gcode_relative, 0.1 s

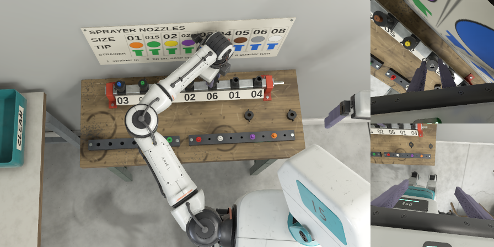R 300 -100 494, 0 0 -100, 0 -100 0, 128. L 534 227 121, 0 0 -100, 84 -54 0, 30. Base. Camera 46 279 1399, 25 2 -97, 6 -100 -1

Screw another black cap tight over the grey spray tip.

T2 G91 G1 X-0.5 Y0.0 Z-3.3 A0.0 B0.0 C0.0 S20.6
